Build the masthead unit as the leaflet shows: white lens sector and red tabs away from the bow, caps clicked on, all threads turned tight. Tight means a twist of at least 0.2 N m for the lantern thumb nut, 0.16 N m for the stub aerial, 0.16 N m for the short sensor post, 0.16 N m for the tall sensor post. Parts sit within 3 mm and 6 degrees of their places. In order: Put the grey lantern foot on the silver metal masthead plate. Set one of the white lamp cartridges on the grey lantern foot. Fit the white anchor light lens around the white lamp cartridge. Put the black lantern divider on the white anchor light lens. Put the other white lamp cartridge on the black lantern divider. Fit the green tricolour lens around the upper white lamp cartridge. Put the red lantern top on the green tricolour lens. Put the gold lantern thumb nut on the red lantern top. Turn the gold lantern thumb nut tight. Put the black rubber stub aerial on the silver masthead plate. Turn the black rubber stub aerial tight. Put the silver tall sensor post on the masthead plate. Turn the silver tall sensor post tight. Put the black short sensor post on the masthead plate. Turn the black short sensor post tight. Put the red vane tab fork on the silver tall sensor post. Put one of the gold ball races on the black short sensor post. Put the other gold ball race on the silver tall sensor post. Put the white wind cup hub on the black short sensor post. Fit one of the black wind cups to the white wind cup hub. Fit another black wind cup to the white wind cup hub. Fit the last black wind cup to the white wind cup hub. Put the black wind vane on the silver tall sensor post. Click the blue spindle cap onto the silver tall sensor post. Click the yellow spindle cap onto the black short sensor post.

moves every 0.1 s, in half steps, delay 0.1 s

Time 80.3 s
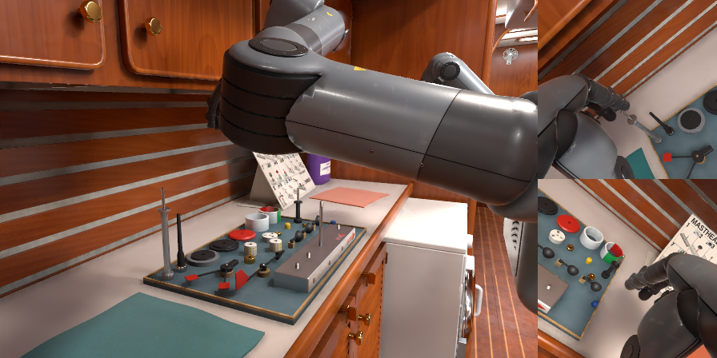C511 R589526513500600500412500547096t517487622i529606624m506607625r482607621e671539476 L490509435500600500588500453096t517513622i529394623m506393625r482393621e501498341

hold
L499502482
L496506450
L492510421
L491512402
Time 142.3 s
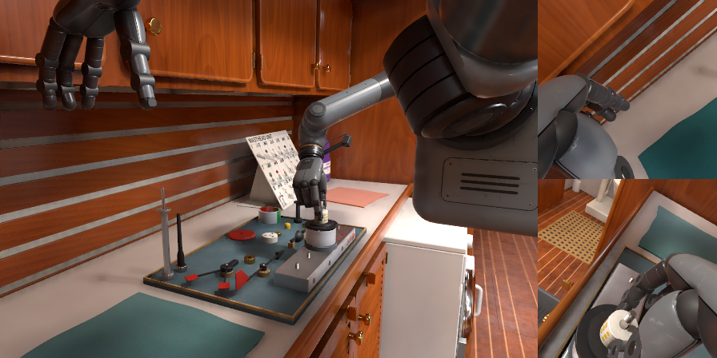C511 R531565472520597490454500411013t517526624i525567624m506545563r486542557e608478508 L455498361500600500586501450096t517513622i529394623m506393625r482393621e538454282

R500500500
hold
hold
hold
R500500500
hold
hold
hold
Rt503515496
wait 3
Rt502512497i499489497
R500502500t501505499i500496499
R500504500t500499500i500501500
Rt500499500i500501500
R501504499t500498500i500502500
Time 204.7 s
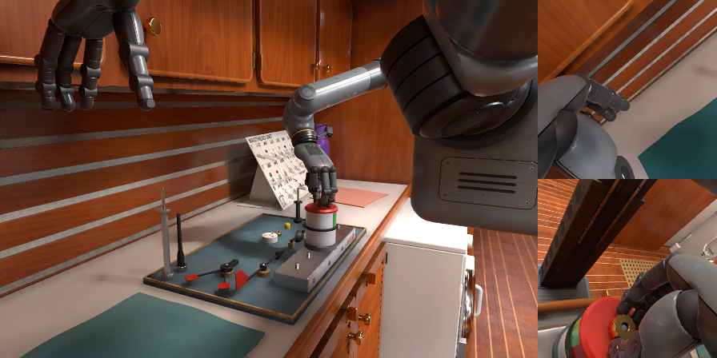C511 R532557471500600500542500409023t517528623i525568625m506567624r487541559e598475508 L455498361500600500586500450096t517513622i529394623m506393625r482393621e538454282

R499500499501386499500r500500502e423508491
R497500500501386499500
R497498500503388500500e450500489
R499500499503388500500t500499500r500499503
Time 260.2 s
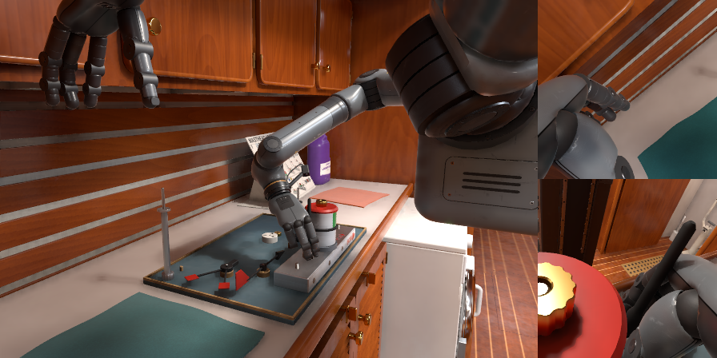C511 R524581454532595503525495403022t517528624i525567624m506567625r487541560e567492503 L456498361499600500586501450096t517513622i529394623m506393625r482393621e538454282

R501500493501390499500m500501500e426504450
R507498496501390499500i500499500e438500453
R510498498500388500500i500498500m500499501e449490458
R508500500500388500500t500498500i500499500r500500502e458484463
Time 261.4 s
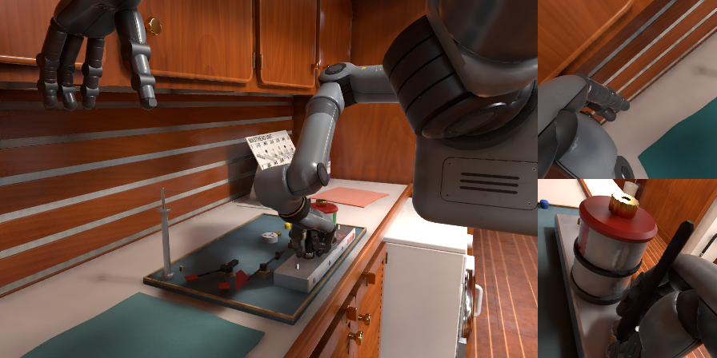C511 R524581454494595530593494537027t517525624i525568624m506568624r487540564e544490487 L455498361500600500586500450096t517513622i529394623m506393625r482393621e538454282

Rr500500501
R503500500501486501500t500502500r500500501
R504500498501464501500t501511498i500496499m500496499r500500499
R503498497501486501500t500503500i500498500m500498500r500500501
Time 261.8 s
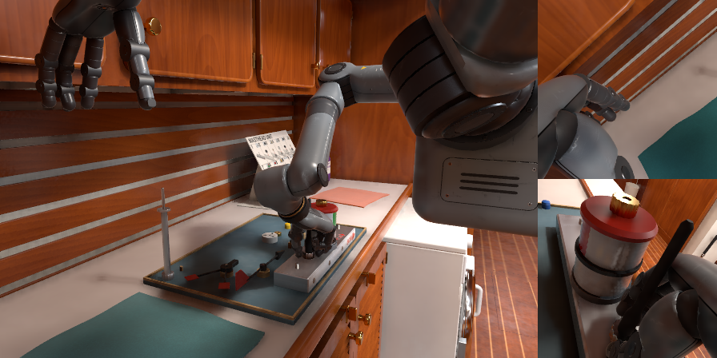C511 R524582453492595530591494541027t517525624i525568624m506568624r487540566e544490487 L455498361500600500586500450096t517513622i529394623m506393625r482393621e538454282

R499498499499552501500t500508498i500497499m500497499r500499500e503504503
R494500500499602501500t501518494i499493498m500493497r500500498
R494500503499620501500t502522493i499492498m500492497
R496502504497624500500i499491498m500492498r500500497e537520534
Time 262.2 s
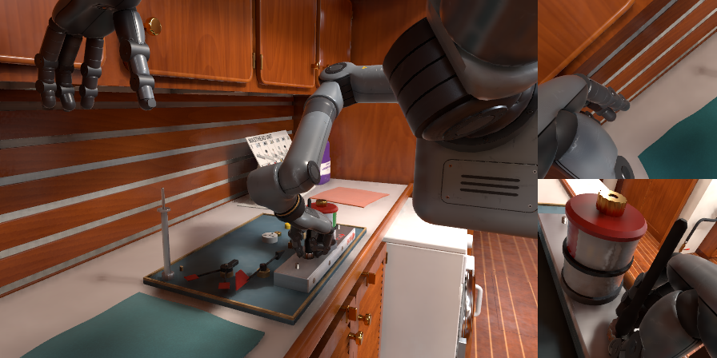C511 R523581453499595532599496515019t516529623i525565624m506565623r487540566e545490488 L455498360500600500586501450096t517513622i529394623m506393625r482393621e538454282

R497500506497622500500t504519494m500493498r500500497
R499500507499624501500t504517495m500494498r500500497e561502549
R500502506500622500500t504514496i500494498m500496498r500500497
R502502507499622501500t502507498i500497499m500498499r500500499
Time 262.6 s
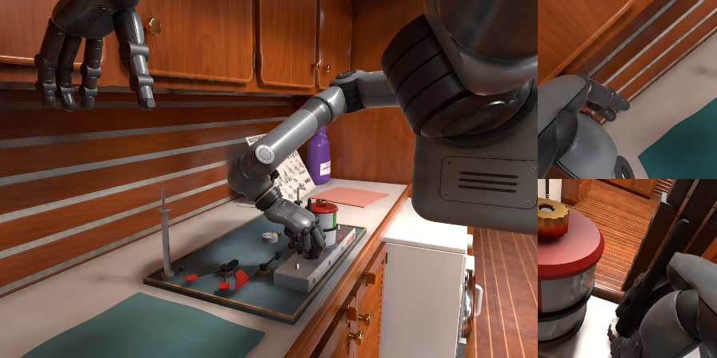C511 R523581453524595520574496433018t515530623i525565624m506563623r487540562e555493496 L455498361500600500586500450096t517513622i529394623m506393625r482393621e538453282

R504502507499622501500t500501500i500501500m500500501r500500502e604486553
R504500504t499500500m500501501e562488530
R504500498499482499500t500499500i500502500m500502500e481502494
R501502493499416499500i500502500m500501499
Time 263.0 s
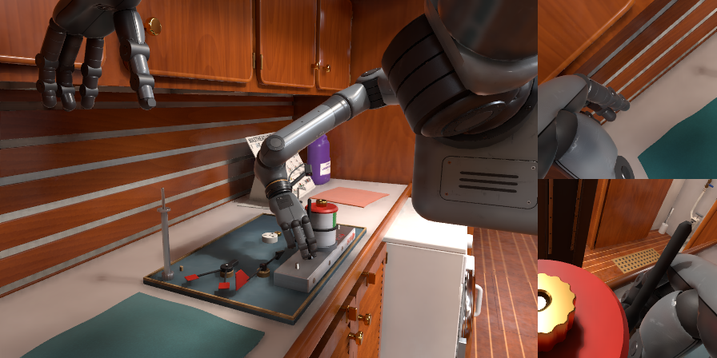C511 R523581454531595498507496400021t515528623i525566624m506565624r487540562e572491505 L456498361500600500586500450096t517513622i529394623m506393625r482393621e538453282

R497500492500394500500i500501500e415512453
R497500492501390499500e420506450 Le499504499
R503498494501390499500e429498450
R507498496501392499500
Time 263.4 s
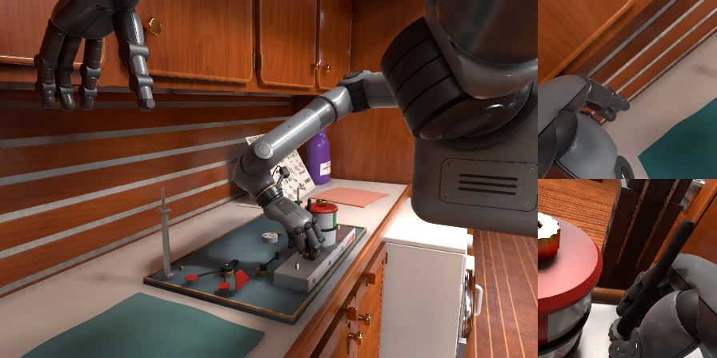C511 R523582453525595518569495428024t515527623i525567624m506566623r487540563e556493497 L455498361500600500586500450096t517513622i529394623m506393625r482393621e538454282

R508498497503390500500
R507500498503390500500e462486467
R504500498501392499500
R504500498501414499500
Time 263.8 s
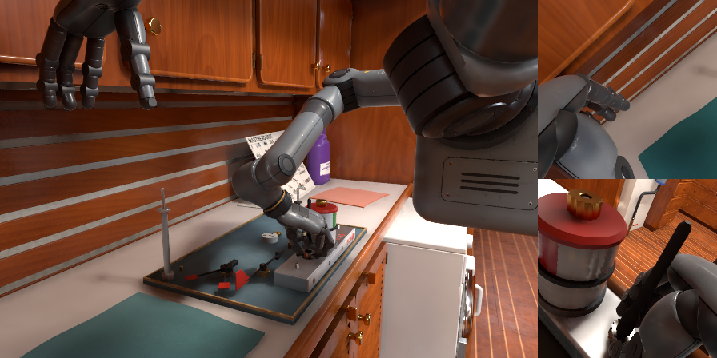C511 R524582453505595531600495499024t515526623i525567624m506566623r487540563e547492489 L456498361499600500586500450096t517513622i529394623m506393625r482393621e538454282

R504498498500456500500t500501499
R503498500t500500499m500501500
Rt501499500i500501500r500500502
Rm500501501
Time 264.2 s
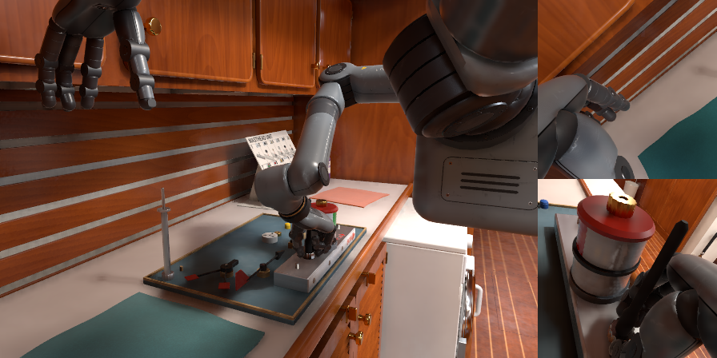C511 R524581453493595530593495537023t515527623i525567624m506566623r487540563e545490487 L456498360500600500586500450096t517513622i529394623m506393625r482393621e538454282

Rt501499501
Rt500499500i500501500m500502500
R500500500t500499500m500502500r500500501
R500502503t500499500
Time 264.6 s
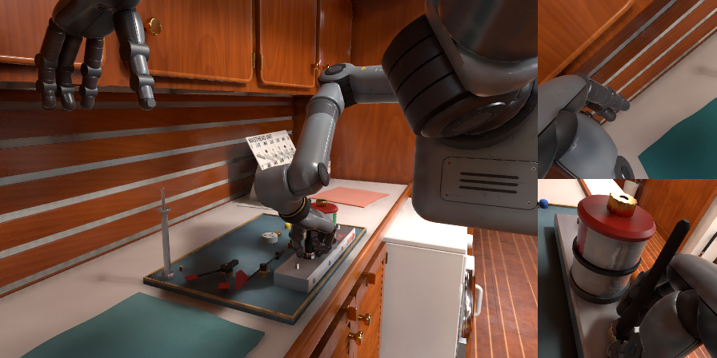C511 R524581453493595531593495537026t516525623i525568624m506568624r487540564e545490487 L455498361500600500586500450096t517513622i529394623m506393625r482393621e538454282

Ri500501501r500500502
R499502501t501499501
R500502500
R500500500
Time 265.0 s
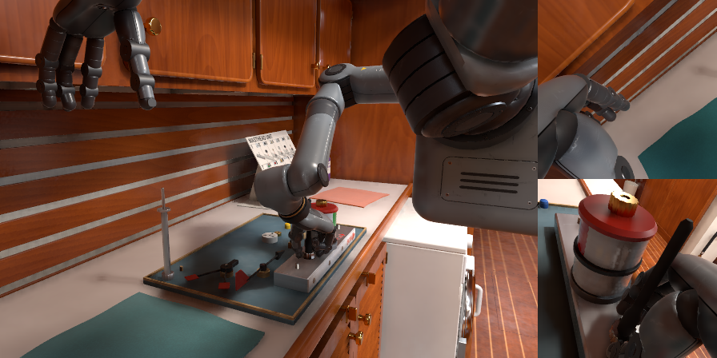C511 R524582453493595530593495537029t516524624i526570625m506569624r487540566e545490487 L455498361500600500586500450096t517513622i529394623m506393625r482393621e538454282

hold
Rm500501501
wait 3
R500500500501502499500t500504500i500497500m500498501
R500500500501504499500t500507500i499494500m500495500
Ri499494500m500494500
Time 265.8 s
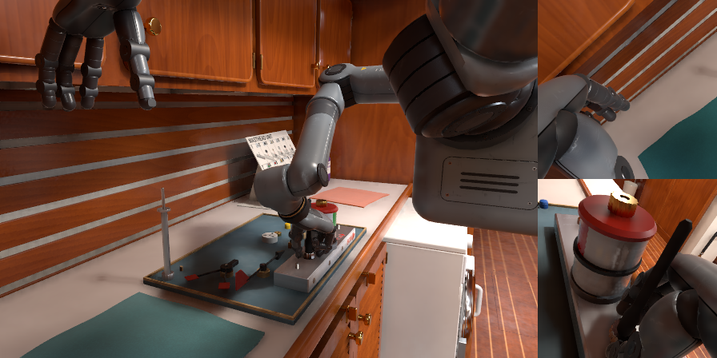C511 R524582453493595531593495537028t517525624i526569625m506569625r487540567e544490487 L455498361500600500586500450096t517513622i529394623m506393625r482393621e538454282

R499500501499506501500t500501499i499494499m500493499
R499500501499522501500t501509498m500497499
R499500501500542500500t502523492i499489496m500493496r500500498
R497500500500552500500t505536486i499483494m500487494r500500497
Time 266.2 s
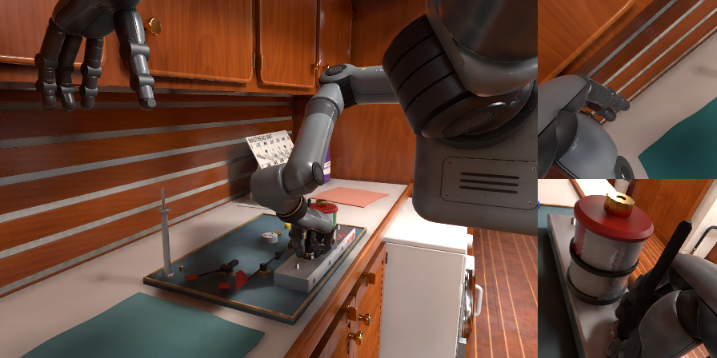C511 R524581453496595531596495529020t516527624i525564625m506564625r487540567e545491487 L455498361500600500586500450096t517513622i529394623m506393625r482393621e538454282

R499500501500552500500t506539483i498481493m500485493
R500500500500552500500t507538483m500484493r500500497
R500500500500550500500t507536484r500500497e512504511
R500500500500532500500t506534485i499483493m500486493r500500497
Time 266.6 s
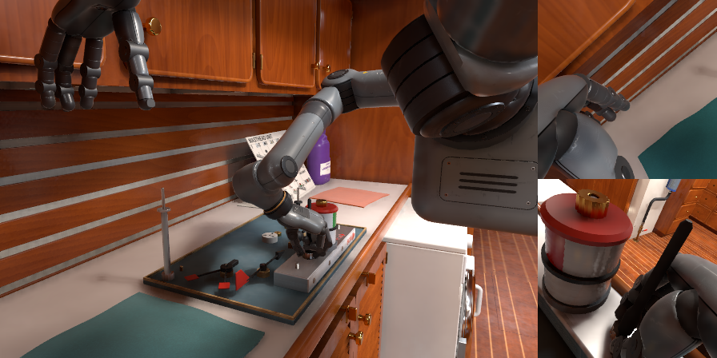C511 R523581453508595531599495491017t515530623i525563625m506564624r487540563e547493490 L455498361500600500586500450096t517513622i529394623m506393625r482393621e538454282

Rt506531487i499484494m500487494r500500497
Rt506528489i499486495m500489495
Rt506526491i499487496r500501497
R503500500500504503500t505525491m500490496
